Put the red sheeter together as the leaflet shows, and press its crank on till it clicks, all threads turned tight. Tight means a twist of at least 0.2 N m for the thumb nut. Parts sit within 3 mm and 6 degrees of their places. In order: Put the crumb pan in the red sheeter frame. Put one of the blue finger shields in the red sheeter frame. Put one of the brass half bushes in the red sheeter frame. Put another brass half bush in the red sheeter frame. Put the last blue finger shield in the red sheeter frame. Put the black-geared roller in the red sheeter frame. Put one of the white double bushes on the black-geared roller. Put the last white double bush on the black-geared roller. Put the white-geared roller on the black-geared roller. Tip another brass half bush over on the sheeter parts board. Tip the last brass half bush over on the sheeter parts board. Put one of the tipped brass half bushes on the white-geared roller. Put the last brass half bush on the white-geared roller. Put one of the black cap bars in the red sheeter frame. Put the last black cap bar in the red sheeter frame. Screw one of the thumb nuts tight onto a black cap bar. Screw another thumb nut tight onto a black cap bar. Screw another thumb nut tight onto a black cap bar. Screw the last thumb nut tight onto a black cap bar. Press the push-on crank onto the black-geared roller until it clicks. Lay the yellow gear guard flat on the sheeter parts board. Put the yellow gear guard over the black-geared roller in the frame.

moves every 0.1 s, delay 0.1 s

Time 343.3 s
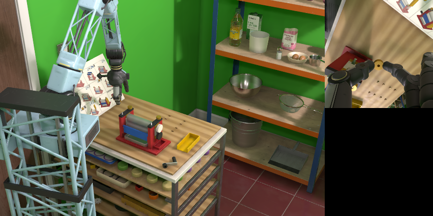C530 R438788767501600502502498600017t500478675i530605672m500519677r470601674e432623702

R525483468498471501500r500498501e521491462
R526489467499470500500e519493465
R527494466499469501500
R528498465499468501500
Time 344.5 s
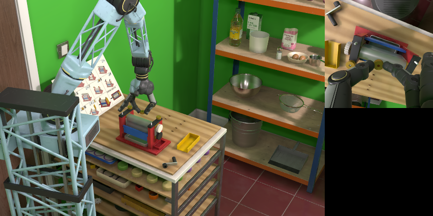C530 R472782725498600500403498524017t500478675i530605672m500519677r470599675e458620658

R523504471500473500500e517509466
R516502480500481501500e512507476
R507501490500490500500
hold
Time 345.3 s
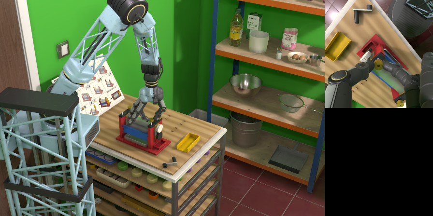C530 R482784712498600499401498483017t500478675i530605672m500519677r470599675e465623645

R500505500
R500505500501498500500
R499505500
R499504500
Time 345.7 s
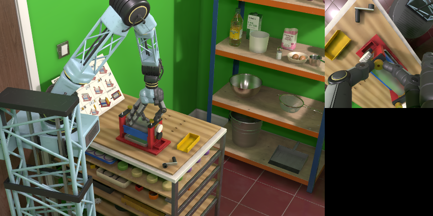C530 R482786712498600500402498479017t500478675i530605672m500519677r470599675e466624645

R500503501
R501501500
hold
hold
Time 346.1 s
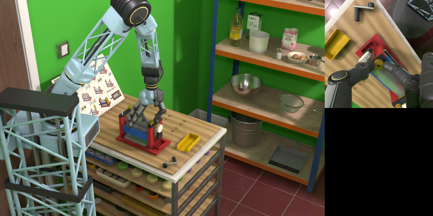C530 R482788712498600500402498478017t500478675i530605672m500519677r470599675e467625645

hold
R500501500499499499500
R499503500
hold
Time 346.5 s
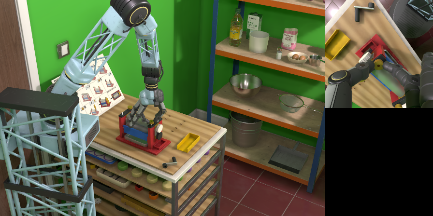C530 R482788712498600500402498478017t500478675i530605672m500519677r470599675e467625646

R500501500499500500500
hold
hold
R500500500500512500500m500480492r500499500
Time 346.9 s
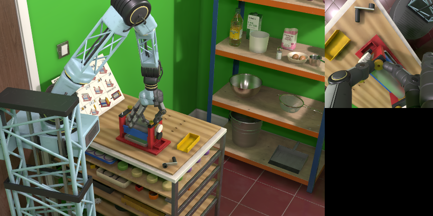C530 R482788712499600499403498477017t500478675i530605672m500519678r470599675e467625647

R500500500500525500500
R500500501500540499500t500513495m500482493r500498500
R500500500500549499500t500512496r500497501
R500500500500555500500m500483494r500497501
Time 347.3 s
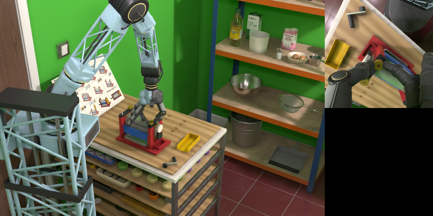C530 R482788712499600499400499508017t500478675i530605672m500519678r470598675e464623651

R500501500500557500500
R500500500500557500500
R500500501500557500500e484494519
R500500501500558500500
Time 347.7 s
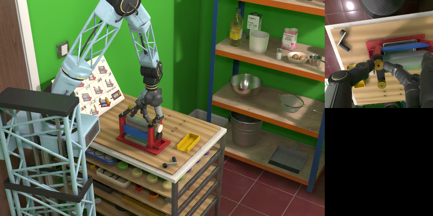C530 R482788712498600501435499576018t500478675i530605672m500519678r470595676e457619659

R500500500500558500500
R499500501499558499500
R500500501499558500500
R500501501500558500500
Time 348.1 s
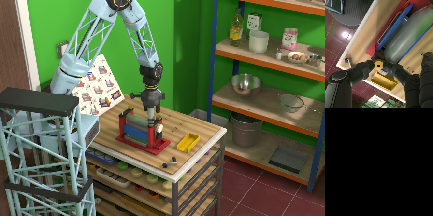C530 R482788712499600502511498599018t500478676i530605672m500519678r470595676e450617667

R500501500500559500500
R500500501500560499500
R500500501499560500500e485499520
R500500501500560500500
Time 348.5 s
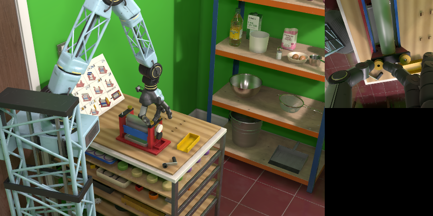C530 R482788712500600502581499559017t500478676i530605672m500519678r470595676e443616675

R500501500500561500500
R500500501500561499500
R500500501499561500500
R500501501499560500500
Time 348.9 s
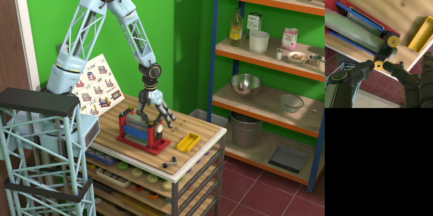C530 R482788712501600501597499477018t500478676i530606672m500519678r470595676e437616683

R500501501500559500500
R500500501500558499500
R500500501500557500500
R500501501499557500500e486506523
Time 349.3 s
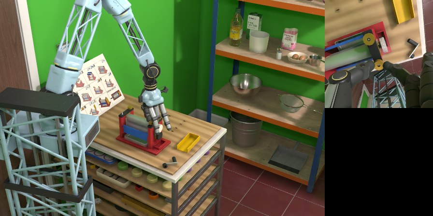C530 R482788712501600500548499413018t500478676i530606672m500519678r470595676e430617692

R500501501499558500500
R500501500499558500500
R499501501500557500500
R500500501500553500500
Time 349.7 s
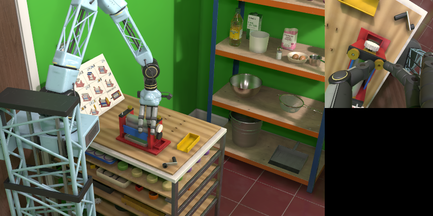C530 R482788712500600498470499405018t500479676i530606672m500520678r470595676e424620701

R500500501500535500500
hold
R500501500500502500500
R499500501
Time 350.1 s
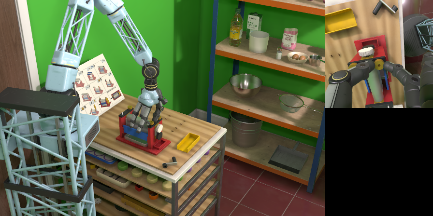C530 R482788712500600499427499432018t500479675i530606672m500520678r470595676e420622707

hold
hold
R500500500500498500500t500505498i500501499m500491497
R499499501500496500500t500499500i500501500m500499500
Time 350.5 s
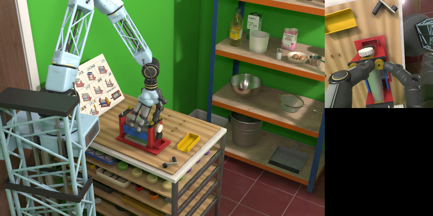C530 R482788712500600499426499432018t500479675i530606672m500520678r470595676e420622707

R499498501500487500500i500501500m500501500
R499497500500476500500t500499500
R500497499500461500500t500499500m500500499
R500497499500450500500t500498500m500500499
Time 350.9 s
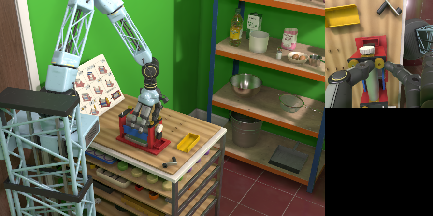C530 R482788712500600499439499421021t500478676i530606672m500522679r470595676e420621705

R500498499500444500500t500495500i500502499m500505500r500502499
R500499500500443501500i500508494m500505500r500515492
R500500500500443501500t500496500i500515489m500504500r500517491
R501500500500443500500m500501499r500516490e518494475
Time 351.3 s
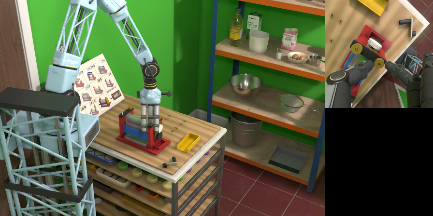C530 R482787712501600499508499400028t500474676i530607671m500525679r470599674e425617697

R500500500501443500500i500511492r500515490
R500500499501443501500i500507494m500499500r500513491
R500500500500443501500r500509493
R501500500500443500500r500504496
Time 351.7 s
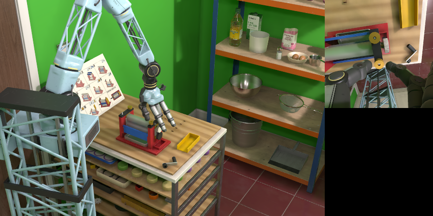C530 R482787712501600500578499437031t500472676i530621660m500526678r470621661e433616688

R500500500500442500500i500502498r500503497
R500500499500441501500r500504496
R500500500500441501500r500503497
R500500500500441501500i500502498r500505496
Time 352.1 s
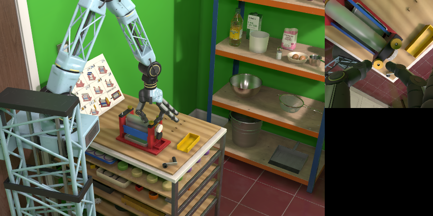C530 R482787712501600500599499514030t500472676i530623658m500526678r470621660e438615680

R499500500500440501500
R500500500500440500500i500503497r500504496
R500500500500440500500r500501499
R500500500500440501500
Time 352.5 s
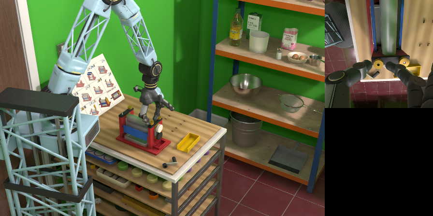C530 R482787713500600500555500583030t500472676i530623659m500526678r470625657e444615673

R500500500500441501500e519504476
R500500500500442501500
R500500500500443500500
R499500500500443500500
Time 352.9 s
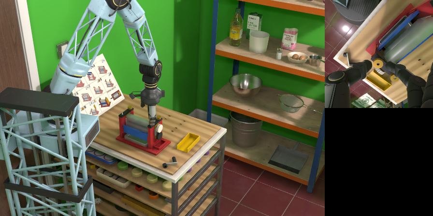C530 R482787713500600500475500597030t500472676i530622659m500526678r470625657e451617664

R499500500500443500500
R500500499500443501500
R500501499500444501500
R500500500501445501500e519510475
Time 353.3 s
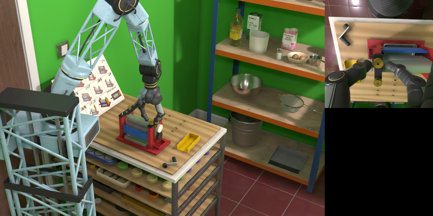C530 R482787712500600499413500549030t500472676i530622659m500526678r470625657e457619657

R500500500501449500500
R500500499500467500500
R500500500500486500500
R499500501500498500500
